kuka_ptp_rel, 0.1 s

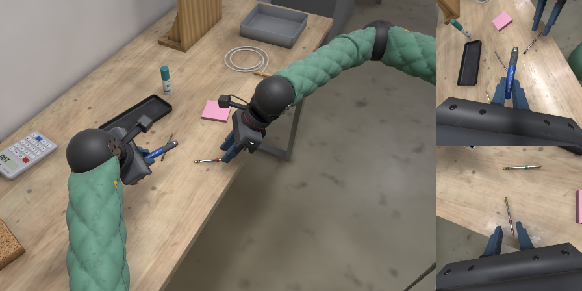R joints 76 29 -79 117 59 -78 -135, 702 90 38, 37 33 -87, 67 -75 0, 30. L joints 63 57 -53 104 -80 72 -73, 800 264 107, 18 -62 -76, -87 26 -42, 15. Torso joints 560. Camera 338 586 735, 42 -53 -74, -79 -62 0

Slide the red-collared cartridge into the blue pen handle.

R: PTP_REL {A1 -0.39, A2 -0.01, A3 -0.30, A4 -0.36, A5 -0.48, A6 0.45, A7 -0.21}
L: PTP_REL {A1 0.42, A2 -0.92, A3 0.04, A4 -0.97, A5 0.70, A6 1.22, A7 -3.06}
L: GRIP(0.0)
